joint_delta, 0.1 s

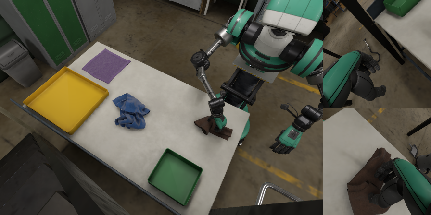R joints 70 16 -61 75 73 -89 -50, 520 -14 52, 5 -32 -95, -18 93 -32, 41, tips 15 19 124, 21 75 125, 4 74 125, -13 74 122, -27 76 109. L joints 25 53 -4 125 48 -90 30, 480 296 150, -2 -1 -100, -100 0 2, 41, tips 15 -19 124, 21 -75 125, 4 -74 125, -13 -75 122, -28 -77 109. Torso joints 230. Base. Camera 1090 26 1044, -40 -30 -86, -62 79 1

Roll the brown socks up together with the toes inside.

R465535560518582544459499t500500500i500499500m500500500r500501500l500500500 L500500500500500500500499t500500500i500500500m500500500r500500500l500500500 B500500500
